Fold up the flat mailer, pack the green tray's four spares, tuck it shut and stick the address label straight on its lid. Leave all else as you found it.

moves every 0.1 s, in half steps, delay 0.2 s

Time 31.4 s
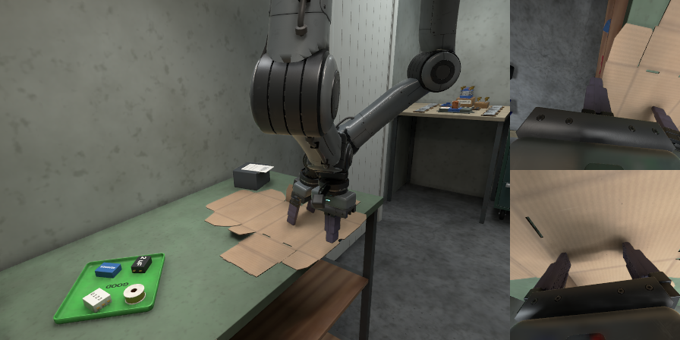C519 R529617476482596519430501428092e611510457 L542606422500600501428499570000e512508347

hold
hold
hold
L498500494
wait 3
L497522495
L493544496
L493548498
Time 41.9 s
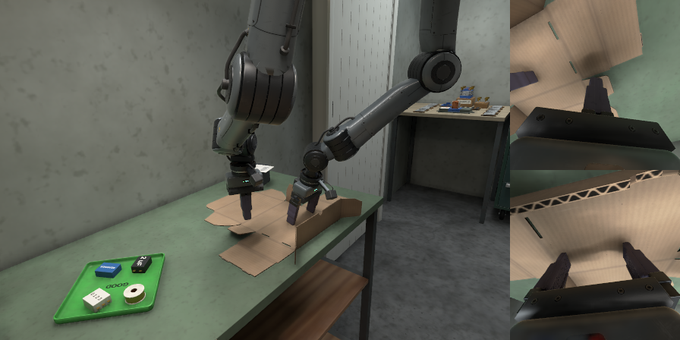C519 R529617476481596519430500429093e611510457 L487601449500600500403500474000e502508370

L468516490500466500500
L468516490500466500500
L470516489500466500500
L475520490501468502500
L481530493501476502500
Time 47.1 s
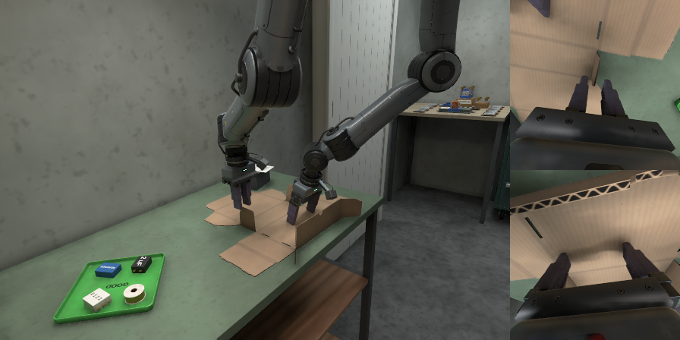C519 R529617476481596519430500429093e611510457 L484600466503600498430501429026e506505389

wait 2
L499518498
L500532500
L500528500
L501520498
L501512496
hold
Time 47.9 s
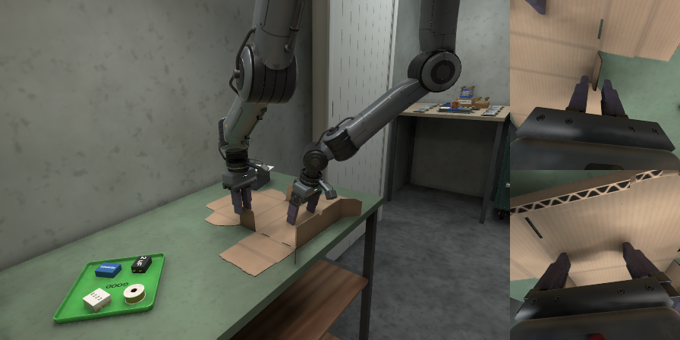C519 R529617476481596519430500429093e611510457 L484605466503600498430501428026e505503393

hold
L499500496498500501494
hold
hold
L500502494500500500494
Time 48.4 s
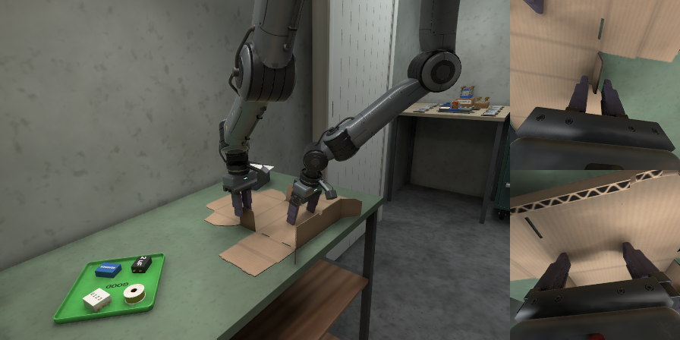C519 R529617476481596519430500429093e611510457 L484607466503600498430500429026e504503394

L501502496500500500494
L499502496500500500494
L499500496500500500495
L498500494500500500497
L501500496500500500497
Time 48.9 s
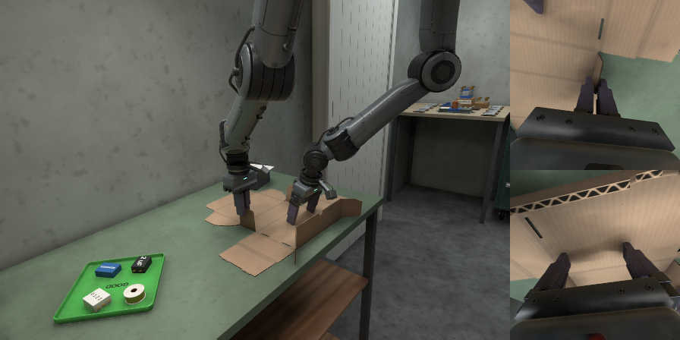C519 R529617476481596519430500429093e611510457 L484607466503600498430500429012e504503395

hold
L498502494498500501497
L501502496
L501500496501500504500
L502496491509500512504
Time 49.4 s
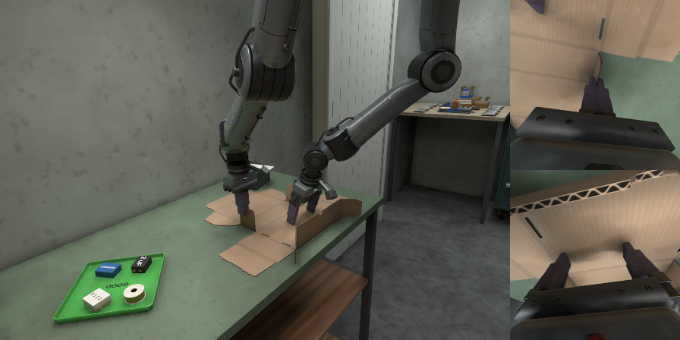C519 R529617476481596519430500429093e611510457 L485607467503600498430501429002e504503395

L507492486520500522500
L510490483526500526500
L512490482526500526500
L512492482523500525500
L515492479520500522500
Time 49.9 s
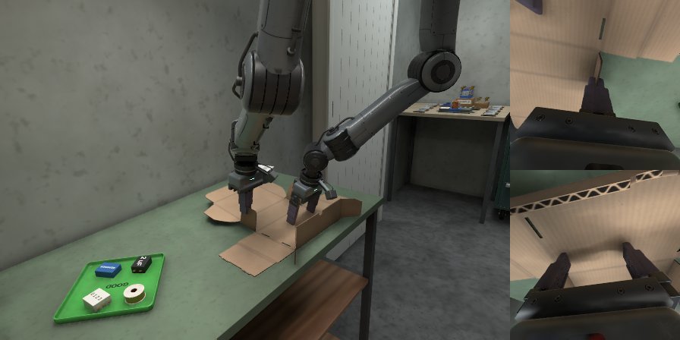C519 R529617476481596519430500429093e611510457 L487604465489599511430500429002e506507380

L520496474514500513500
L527498470508500508500
L533502468503502505500
L538506465503504503500e497500474
L542512464500504500504
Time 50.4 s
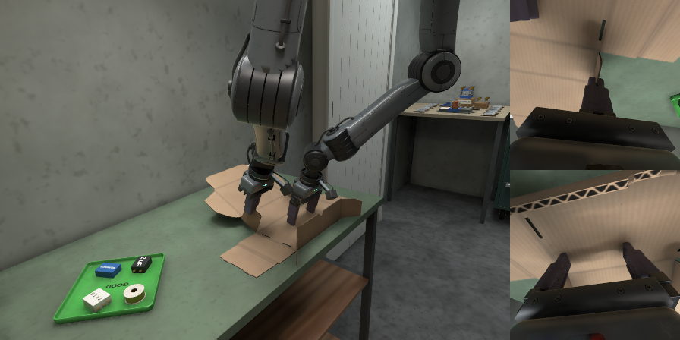C519 R529617475481596519431501428093e611510457 L490602461471591528431500428002e504509365

L544518462
L544524462
L544528462
L540532464495504495500
L535534468
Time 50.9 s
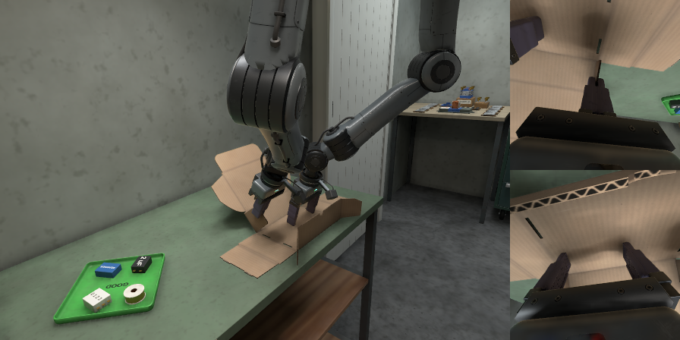C519 R529618475481597518431500428093e611510457 L496603454467589533431501428003e505508360

L532534471
L527534476495504495500
L522530482
L515522488
L510516491
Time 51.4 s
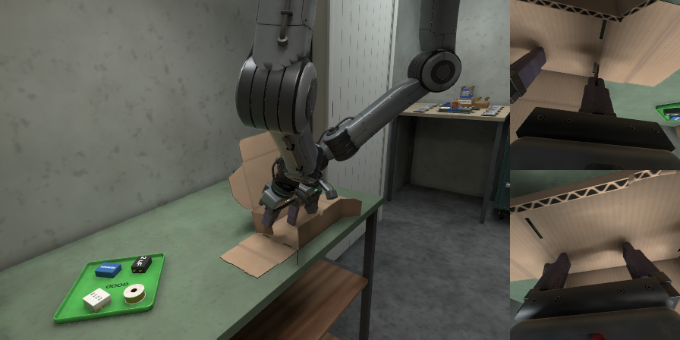C519 R529618475481596518431500428093e611510457 L502608449467588533431501428003e508509358

hold
hold
hold
L507512494500502500490
R509522495505502495460 L507514494503502503500
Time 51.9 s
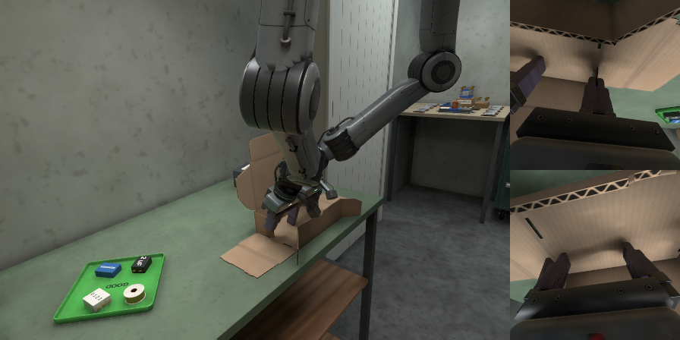C519 R529618475481596518431500428093e611510457 L504609448467589532430500428003e508509358

R505514495501500498460 L507512494
R502502493499498498460
R507492488499498498500
R520486482500498500460
R543488476500500500461 L505508497498500499500
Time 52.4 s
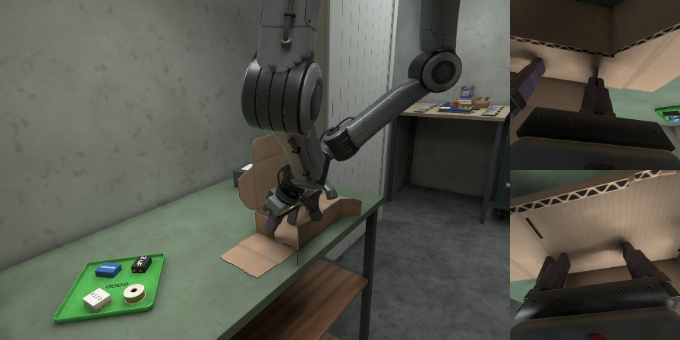C519 R529617475481596518431500427088e612510457 L504610447465587534430500428002e509509358

R565496472
R572500497
R566502532
R552502556
R533502562e524492529
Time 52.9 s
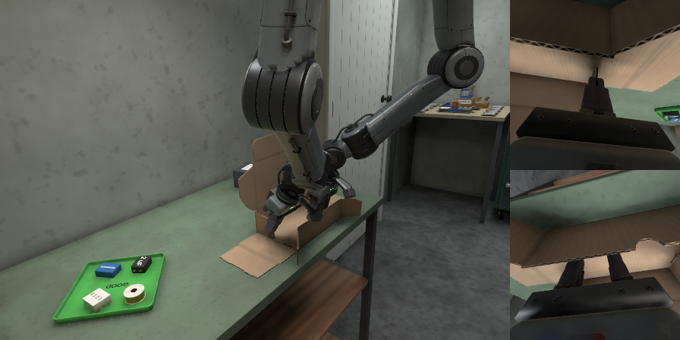C519 R542615470481597518432500427035e624508455 L504610447465587534430500428002e509509359

R500502556
R474502544
R465504532 L503508497
R472506526500500500488
R483510515
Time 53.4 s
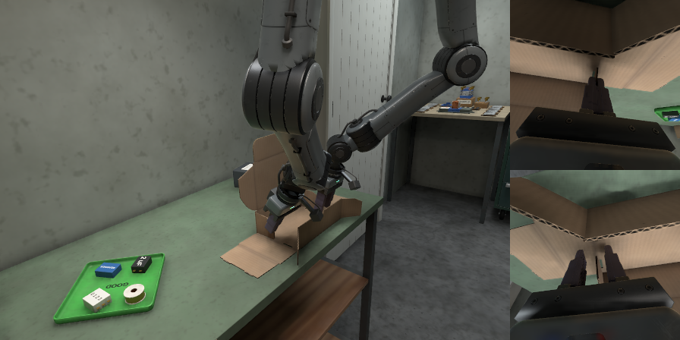C519 R546615485481597518432500427034e628507461 L504610447464587534430500428002e509509358

R494512502
R499512496
R500510500
hold
R502508501500500500477
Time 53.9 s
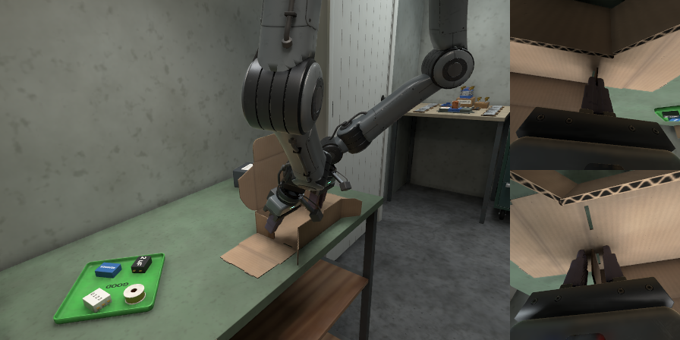C519 R542617488481597518432500427023e622509462 L504610447464587534430500428002e509509359

L503508497497502497500
hold
hold
R502510499
R502514499
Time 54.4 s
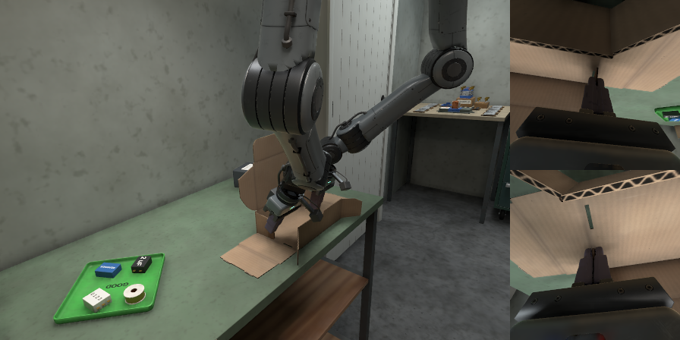C519 R542617488481597518432500426006e622509462 L504610447464587535430500428002e509509358

R502516499
hold
hold
R502506499
R500498500
R500496500
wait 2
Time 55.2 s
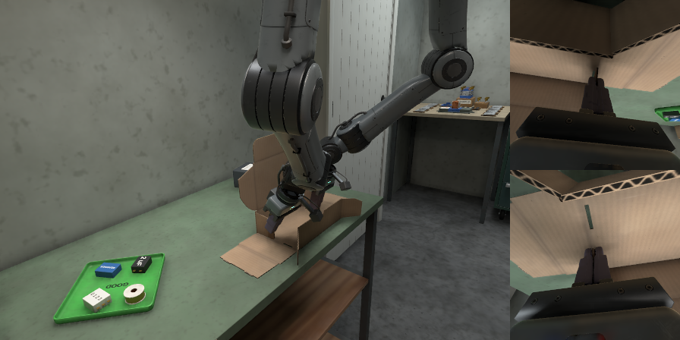C519 R542617488481597517432500427006e622509462 L504610447465587535430500429002e509510358

hold
R500504500
R500510500
R502512499
R502516499
hold
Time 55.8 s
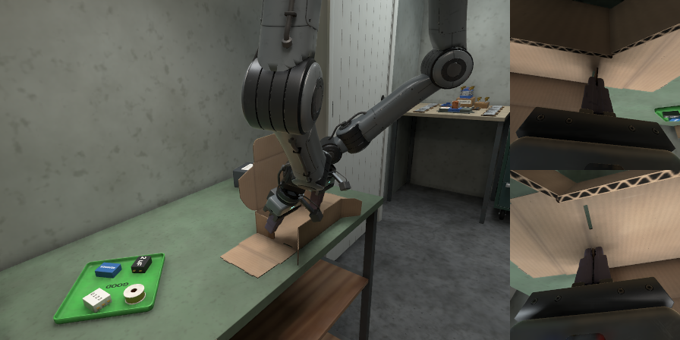C519 R542617488481597518432500427006e622509462 L504610447465587535430500428002e509509358

hold
L499500498500500500500
hold
hold
hold
L500500500500500500522
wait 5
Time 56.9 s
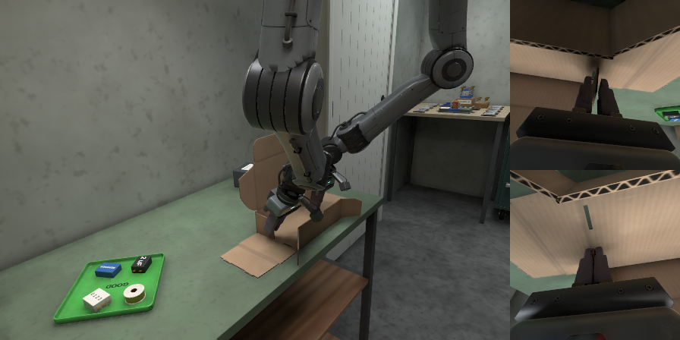C519 R542617488481597518432500427006e622509462 L504610447464587535430500428022e509509358

L499498498499500498500
L503472495489498489500
L507440488480496478500
L521432476480498478500
L539446459483498482476
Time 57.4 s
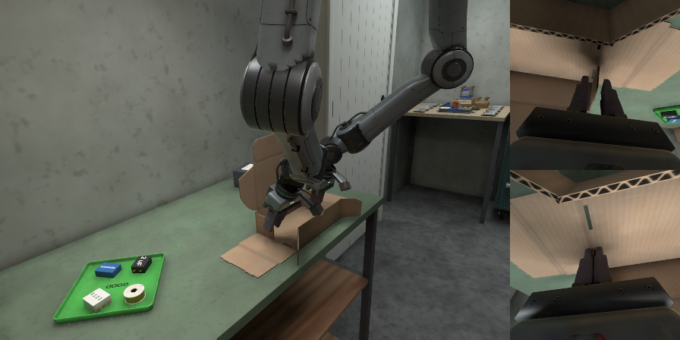C519 R542617488481597518432500427006e621509462 L505606446470591529431500428024e508509357

L558470445486498487500
L570490436492500492500e506492461
L577504430495500495500e501490465
L576510434e502492475
L558534447501500502500
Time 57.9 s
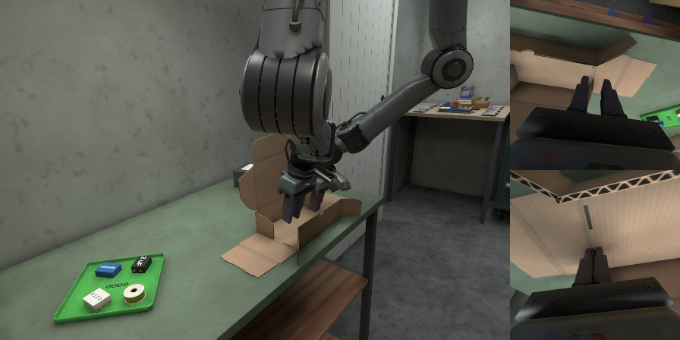C519 R542617488481597518432500427006e621509462 L519596433482597517432500427020e509507345

L535562460503500503500
L514574476503500503500
L498572486502500501500
L480554487502500501500
L468532480
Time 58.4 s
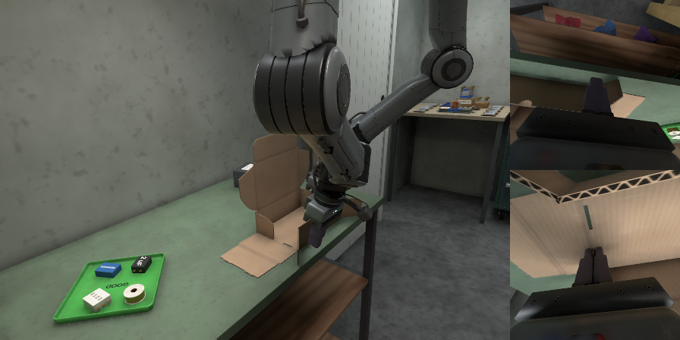C519 R542617488481597518432500427006e621508462 L531610421480596518432500427000e513507342

L458514482
L449504489
L447500502
L449500511e474498503
L454500523
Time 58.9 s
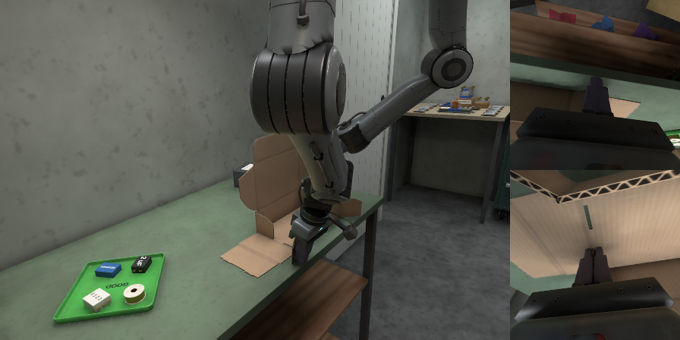C519 R542617488481597518432500427006e621508462 L520616418480596519432500427000e512507341

L460500529
L471498539
L479498545
L491500552495500495500
L504500555489500489500
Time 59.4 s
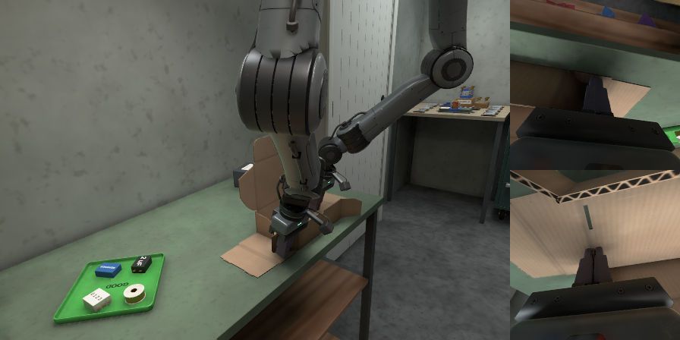C519 R542617488481597518432500427006e621508462 L510616426480596519432500427000e508507345

L514498552488500485500
L520500542486500485500
L527500532486500485500
R501516498500498500500 L541496539488500485500
L545500521488500487500
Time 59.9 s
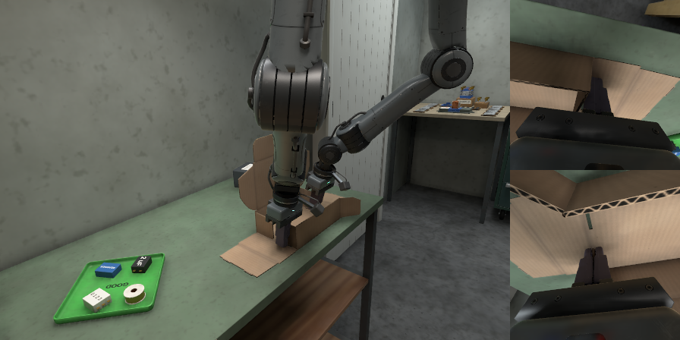C519 R542617489481597518431500427006e621508462 L512617438491599508432500427000e512510359

L548500508491500490500
L543500499495500495500
L531500494
L519500493
L511500495
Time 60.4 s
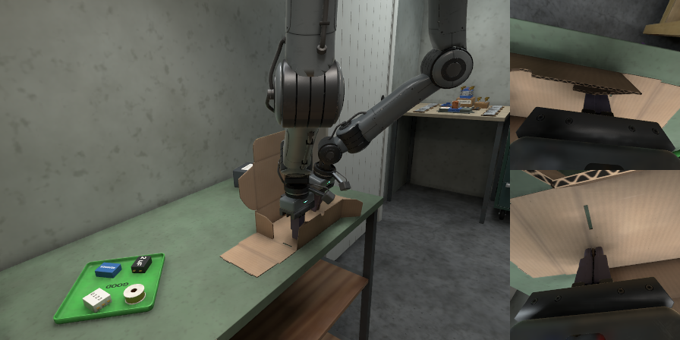C519 R542617489481597518432500427006e621509462 L524616443500600501432500427000e519510368

hold
L505502495
hold
L503500495
L490480503501500502500
L472452512503500503500
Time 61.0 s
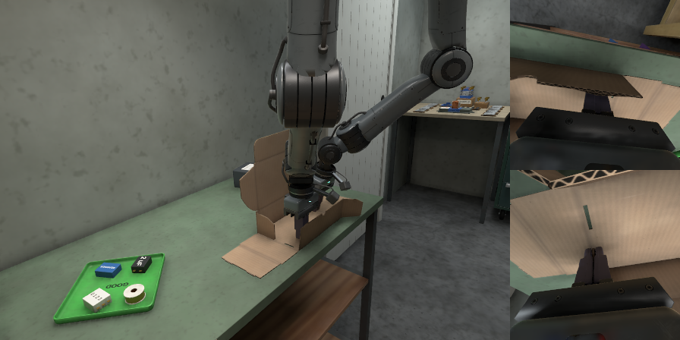C519 R542617489481597518433500426006e621508463 L526616443500600501432500427000e519510367

L456434520508500508500
L452426521509500512500e463496469
L446436498503500503500e477498467
L432452470494500491500
L425476450491500490500
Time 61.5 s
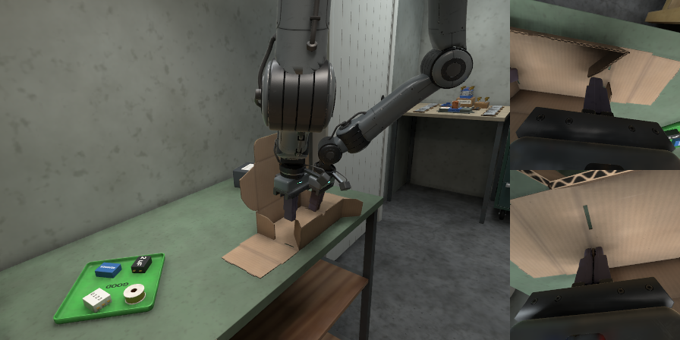C519 R542618489481597518433500426006e621508463 L517601447494600506432500427000e514510361

L422494442495500495500
L423504436495500497500
L427506435
L431510434
L433514429
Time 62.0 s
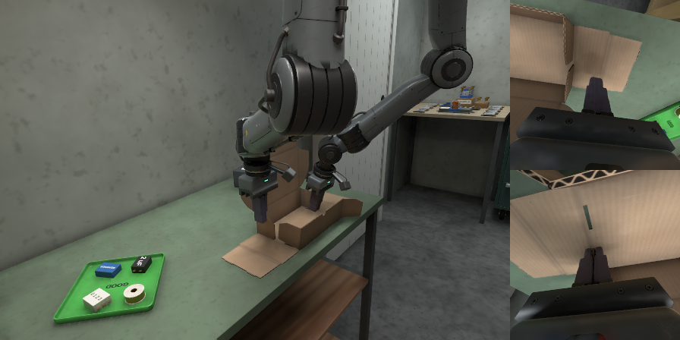C519 R542618489481597518433500426006e621509463 L496597432500600501432500427000e517509351

L439516427
L444522430
L460536453
L485548481
L497536495
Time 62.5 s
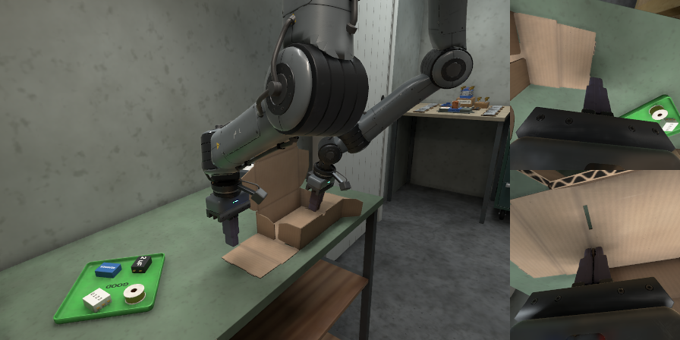C519 R542618489481597518433500426006e621509463 L479602413500600501432500427000e517508343

hold
hold
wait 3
L498500501
hold
L498500501
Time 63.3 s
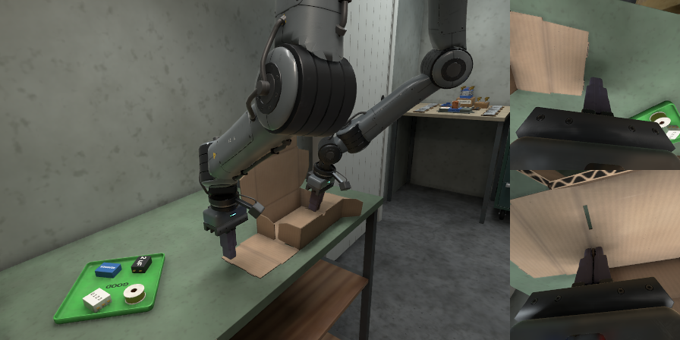C519 R542618489481597518433500426006e621509463 L478608412500600501432500427000e514508344

hold
hold
L504520499499498498500
L508540498
L506542500500498500500
L502536501
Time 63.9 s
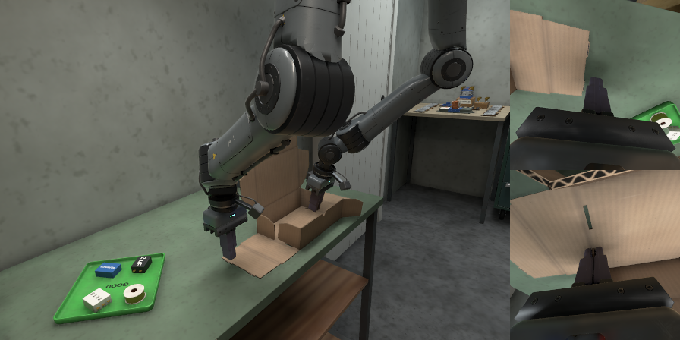C519 R542618489481597518433500426006e621509463 L478609413500600500432501426000e513508345

L502528501
L503520503
L505512505
L506504507
L508502508
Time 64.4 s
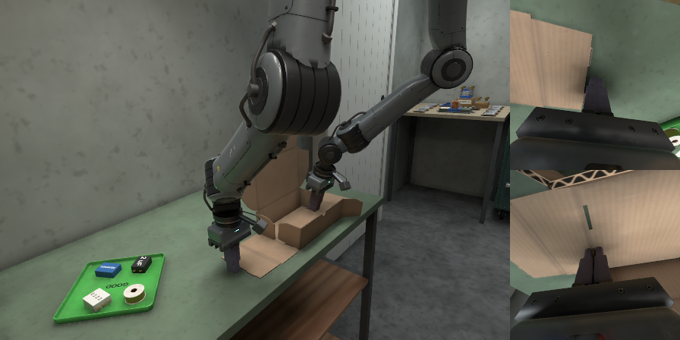C519 R542618489481597518433500426006e621509463 L480619414500600500433501426000e511509350

L511500511
L508492508
L505480505
L506470507
L508464508e504496482
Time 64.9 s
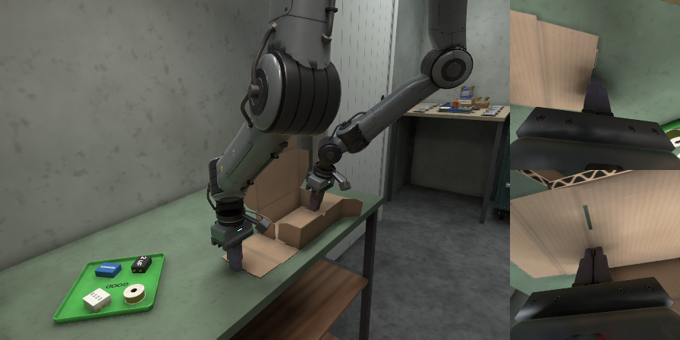C519 R542618489481597518433500426006e622509463 L481618415500600500433500426000e512509350

L511460511e506498484
L514458515e515500488
L520462522
L526470528
L532482535
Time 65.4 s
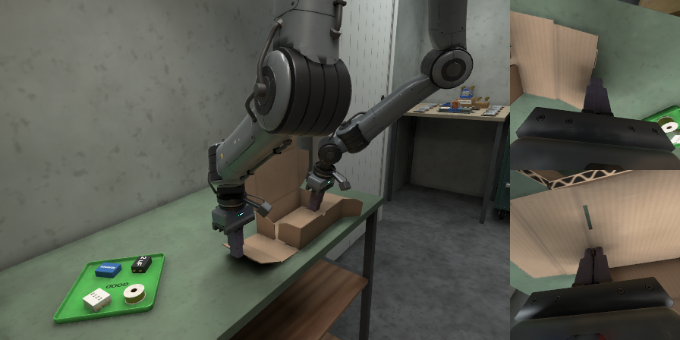C519 R542618489481597518432500426006e622509463 L483608417500600500433500426000e514508346

L532494535502500499540
L522500521500500500540
L508500506500500500540
L502502499500500500540
L502502499500500500540
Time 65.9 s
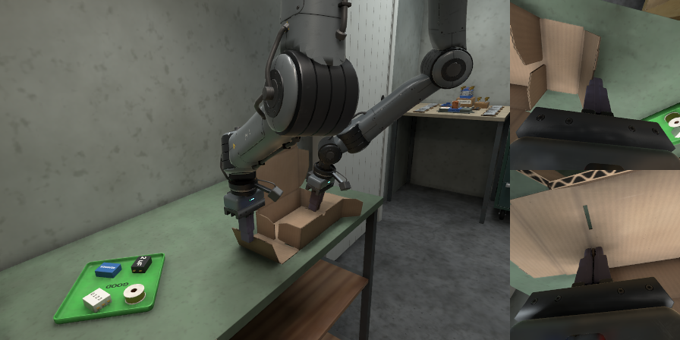C519 R542618489481597518432500426006e621509463 L489604424500600500433500426000e516509348

L502500499500500500540
L500500500500500500540
L499502498500500500540
L499502498500500500540
L499500498500500500527
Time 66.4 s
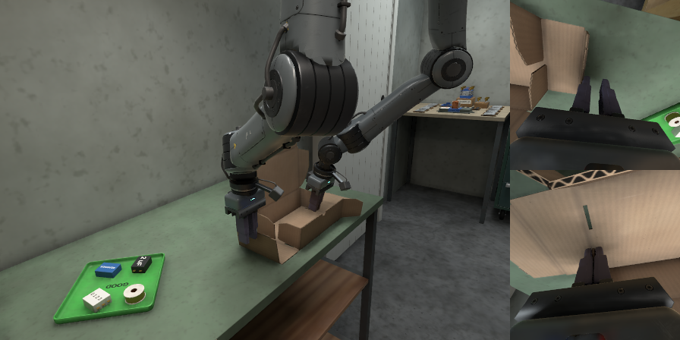C519 R542618489481597518432500426006e621509463 L489604424500600500433500426026e516509348

hold
hold
L499506498
L497524497
L494544491
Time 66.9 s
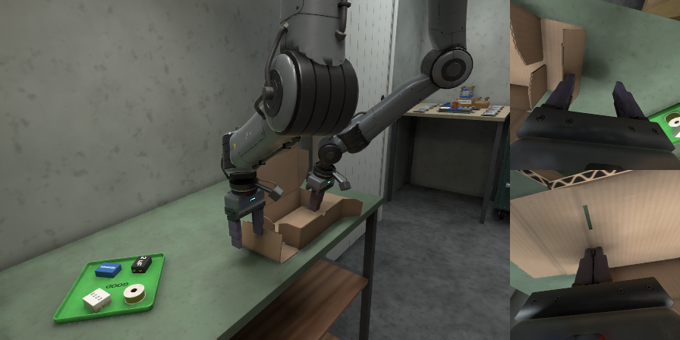C519 R542618489481597518432500426006e621509463 L489604424500600500433500426068e516509348

L490554486
L487554483
L494542491
L505526503
L506500509503500497500
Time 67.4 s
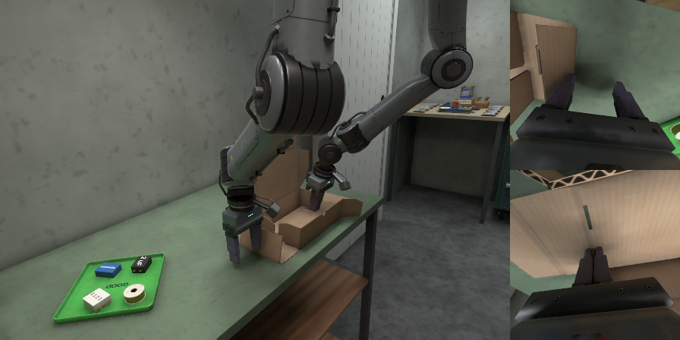C519 R542618489481597518432500426006e621509463 L487615421500600500433500426067e513509351

L511482510509500494500
L512472513517500493500
L513468519525500493500
L518464528533498491500
L522464538537498490500
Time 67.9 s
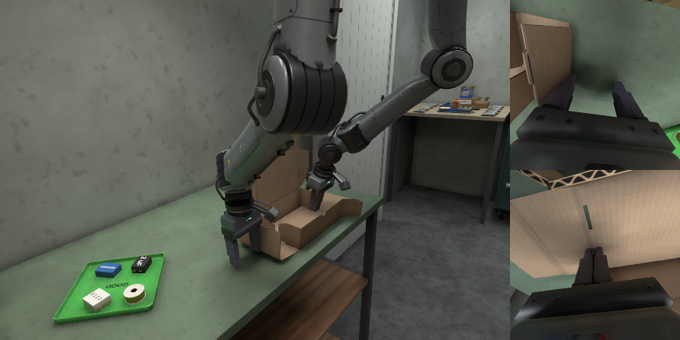C519 R542618489481597518432500426006e622509463 L487614422503600506433507426067e514509350

L527472549539496492500
L531480556537494492500
L534488559531492500500
L527492547525490508500
L499496511518490512500
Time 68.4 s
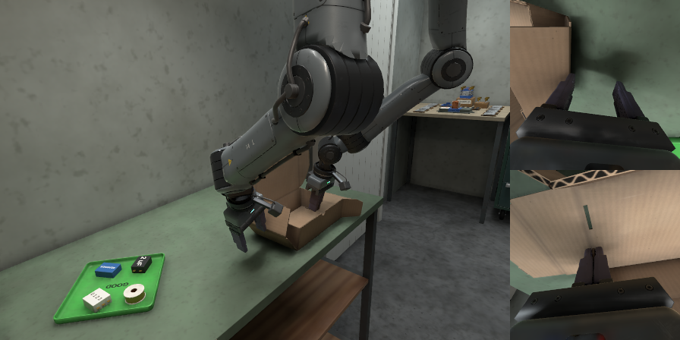C519 R542618489481597518432500427006e621509463 L493606431511592537437535431067e522508344

L469502475514490513500
L454508458512492513500
L458510459511492511500
L467494469511492511500
L479478485509492512500
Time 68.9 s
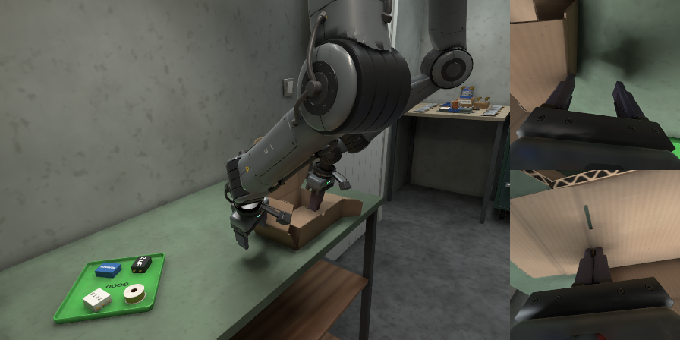C519 R542618489481597518432500427006e621509462 L491606432498585553439541433068e526507339

L499476511510492514500
L515480531511494511500
L526484543508496508500
L527486547503496505500
L535488553
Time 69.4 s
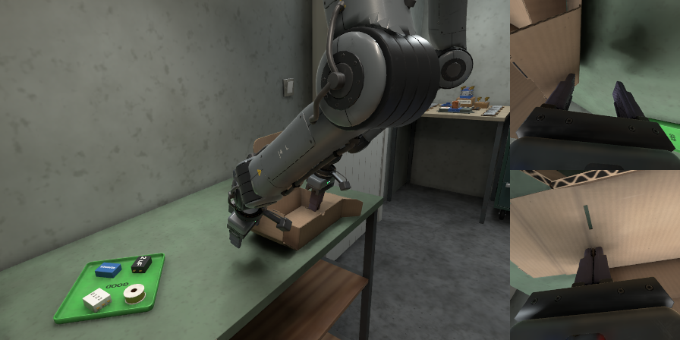C519 R542618489481597518432500427006e621509462 L488602431485578561439541433068e532505335

L540490556
L543496555
L542502549499500502486
L534504536493500506500
L523506523489500511500
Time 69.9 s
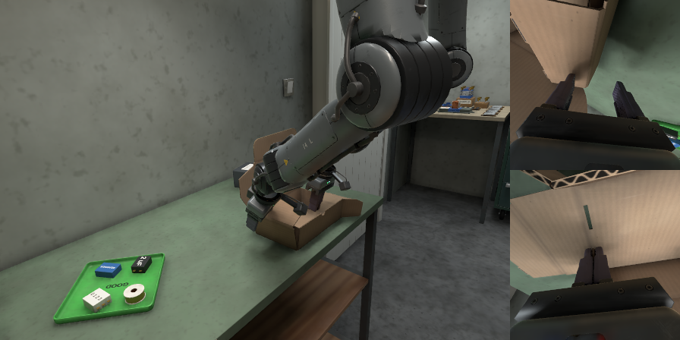C519 R542618489481597518432500427006e621509462 L498599445483577562439541432068e539506343

L517508516485500512500
L514510513483500515494
L508518508480500518500
L502528501475500521494
L502534499473500524500
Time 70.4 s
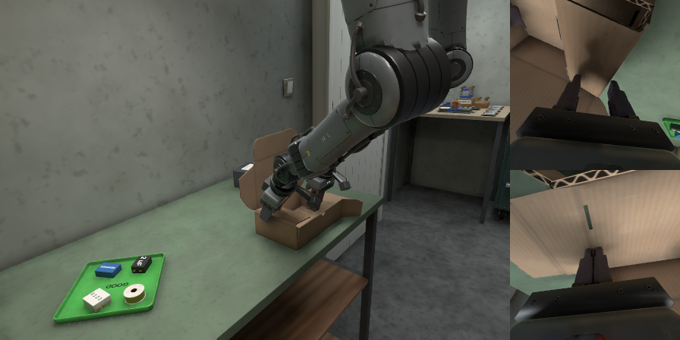C519 R542618489481597518432500427006e621509462 L505600453474580554435527429048e543507351

L502538499473500522481
L497538495474502519500
L499544498479504516490e476506558
L497546495490502509490e473506540
R502500501500500500500 L503500503502500499490
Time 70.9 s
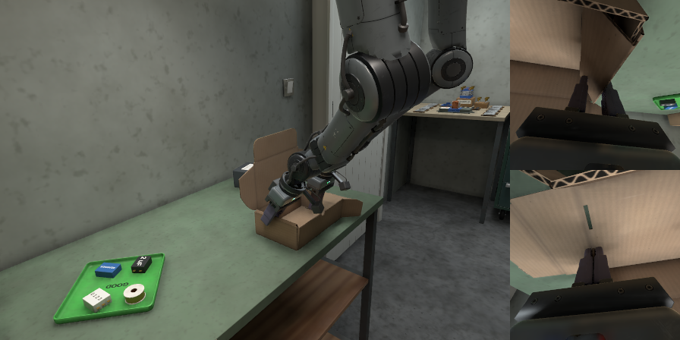C519 R542618489481597518432500427006e622508463 L503605451455583532434493425027e544507365

L505500505502500499490
L502502506504498499490
L497502503502498499491
L501502502501498502492
R497500495 L501502502501498502492
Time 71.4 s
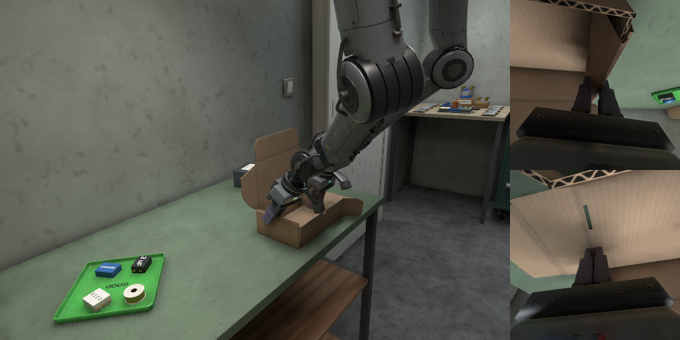C519 R543617490482597518432500427006e622509463 L503605451453583529433488426017e543508366

L501502502501498502493
hold
hold
hold
hold
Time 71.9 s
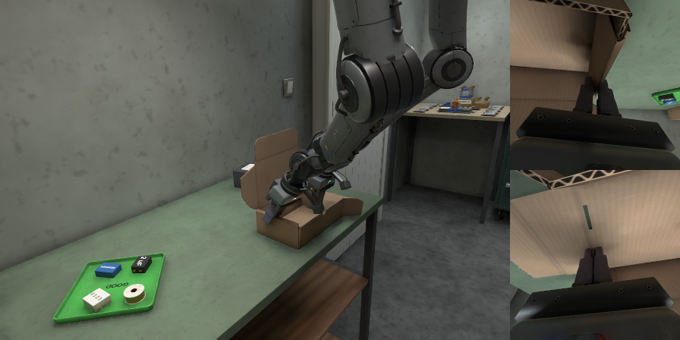C519 R543617490482597518432500427006e622508463 L503605451454583530433489426013e543508365

hold
hold
hold
hold
hold
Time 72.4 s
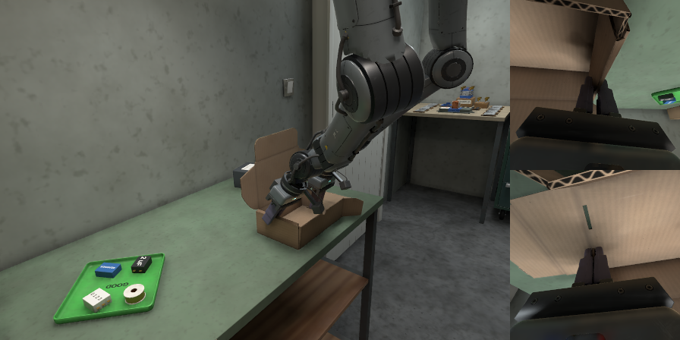C519 R543617490482597518432500427006e622508463 L503605451453583530433489426013e543508365

hold
hold
hold
hold
hold
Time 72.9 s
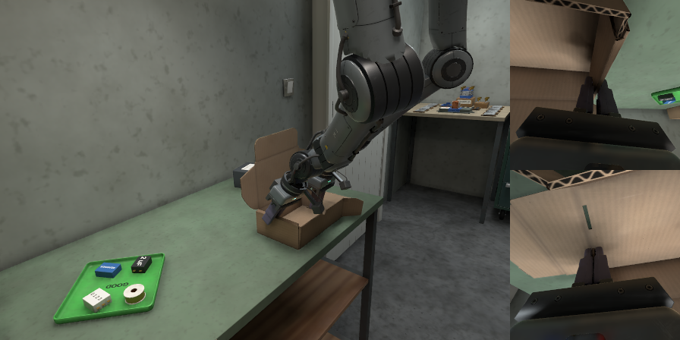C519 R543617490482597518432500427006e622508463 L503605450453583530433489426012e543508366

L502502506500498500518
R497504495 L502502508504500499500
R497510495 L501502510509502495500
R497514495 L503500512515500488500
R498516494 L500498506520498482500
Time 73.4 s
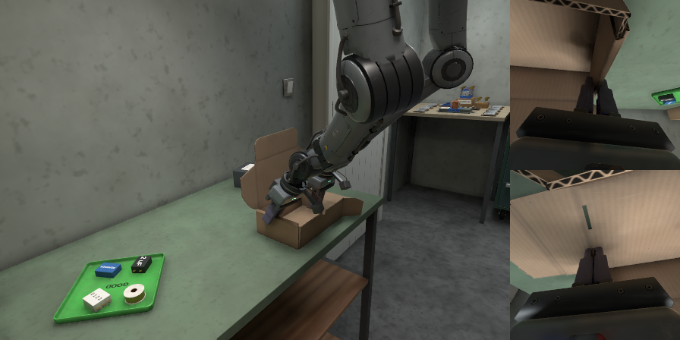C519 R543617490482597518431500427006e622508463 L503605451454583531433490427012e543508365

R498518494 L499498502523500479500
L501502502522500482500
L498510501513500488497
L500516500503500497509
L501518502492500508500
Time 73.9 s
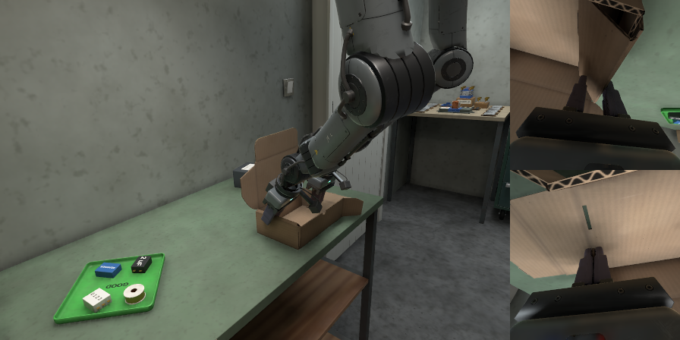C519 R543617490481597518431500427006e622508463 L504605453467583546433514427031e542508357

L503516503483500515500
L503510503488500509500
hold
hold
L502502501500502500500
